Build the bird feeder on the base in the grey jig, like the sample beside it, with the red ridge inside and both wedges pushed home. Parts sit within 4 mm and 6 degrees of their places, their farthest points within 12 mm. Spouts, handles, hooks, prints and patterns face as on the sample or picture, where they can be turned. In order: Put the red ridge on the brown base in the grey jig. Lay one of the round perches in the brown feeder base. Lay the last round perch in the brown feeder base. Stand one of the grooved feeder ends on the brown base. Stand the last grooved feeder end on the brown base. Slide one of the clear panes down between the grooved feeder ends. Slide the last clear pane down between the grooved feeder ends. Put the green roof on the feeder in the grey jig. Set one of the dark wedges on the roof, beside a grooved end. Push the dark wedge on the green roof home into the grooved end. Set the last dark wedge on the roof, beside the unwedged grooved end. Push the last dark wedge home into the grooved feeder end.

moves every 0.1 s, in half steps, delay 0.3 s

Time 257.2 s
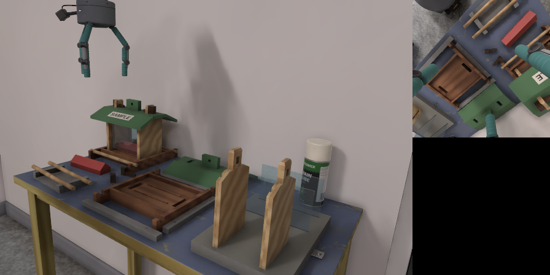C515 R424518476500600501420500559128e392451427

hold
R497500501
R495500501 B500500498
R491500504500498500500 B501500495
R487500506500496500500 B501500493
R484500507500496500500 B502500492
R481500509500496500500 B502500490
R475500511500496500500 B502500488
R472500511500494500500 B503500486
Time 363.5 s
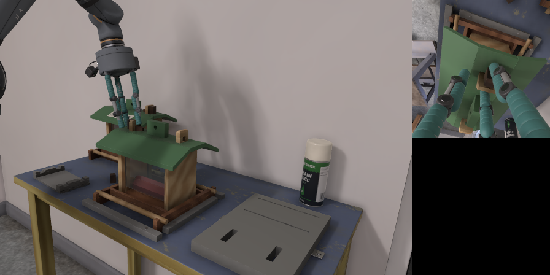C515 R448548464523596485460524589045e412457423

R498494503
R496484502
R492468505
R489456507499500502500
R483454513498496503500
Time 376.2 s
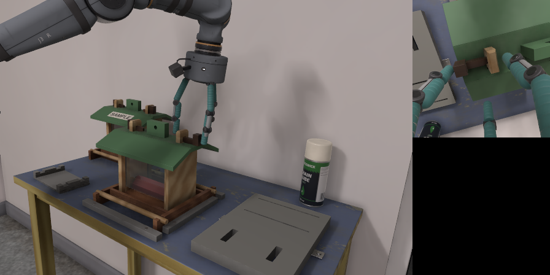C515 R496548443490599508401490509086e451476409

R486500504505500508460
R489500503507500509460
R494502503505500508460
R495502504506502506460
R494504506506500506460
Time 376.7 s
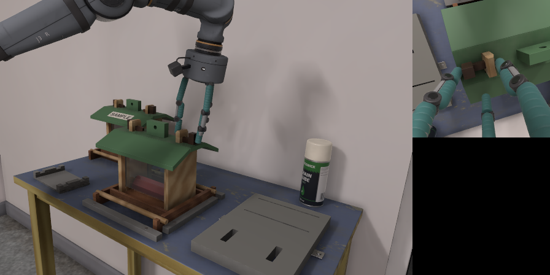C515 R493548442485598512402484507053e452476407

R497504505506500506460
R498504503504500505500
R498504503504500505500
R498504503504500505500
hold
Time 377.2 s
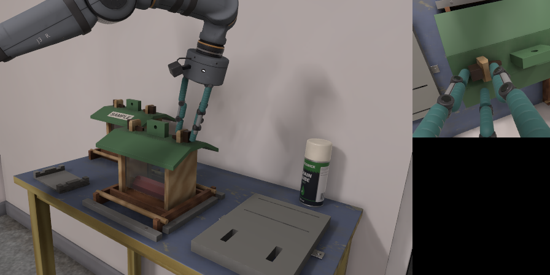C515 R491547442480597515403479507039e453477405

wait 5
R500500500500500500500
hold
hold
hold
R502500501500500500514
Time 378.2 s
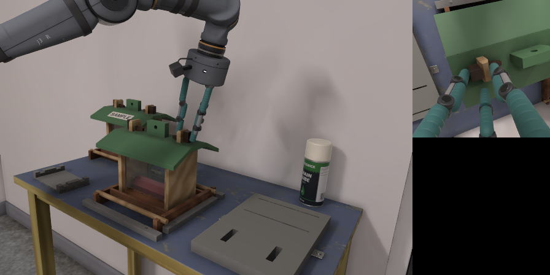C515 R492547442479597516403478507038e454477405

hold
hold
hold
hold
hold
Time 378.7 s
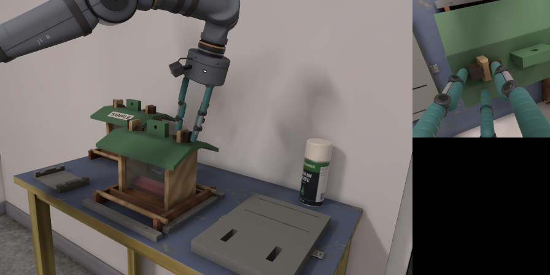C515 R492547442480597516403478507049e454478405

hold
R497494501502500504500
R497486501
R505472496
R508458491
R503446488
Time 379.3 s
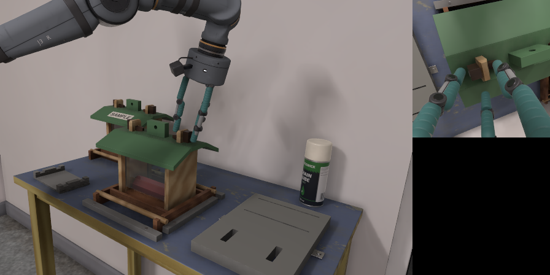C515 R491547442478596517403477506053e454478405

R491440483
R475438476
R458438468501500503500
R449444465
R451454469
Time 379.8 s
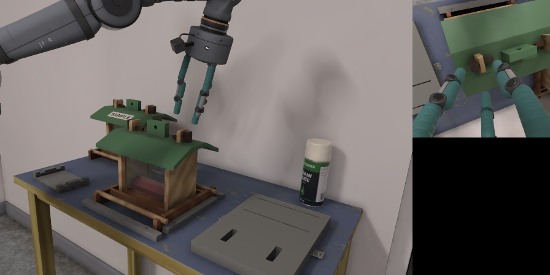C515 R491533439478596517403477506053e456480405

R461468479
R477482488
R489494496
hold
R500500500
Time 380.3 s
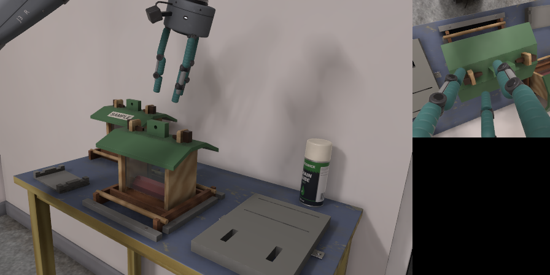C515 R480521432478596518403476506053e444462397

hold
hold
hold
hold
hold
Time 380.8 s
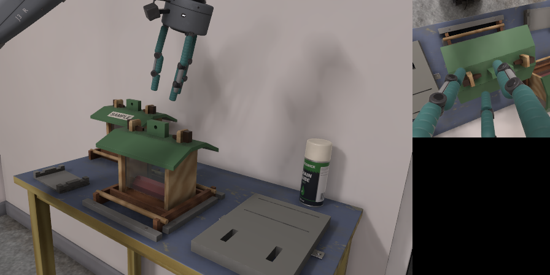C515 R479520431477596517403476506053e443461396

hold
hold
hold
hold
hold
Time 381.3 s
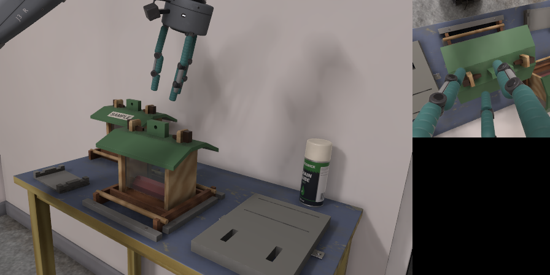C515 R479520431477596517403476506053e443461396

hold
hold
hold
hold
hold
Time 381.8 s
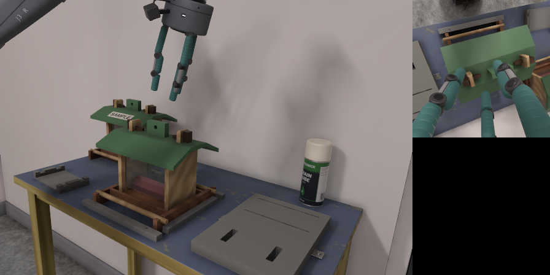C515 R479520431477596517403476506053e443461396

done
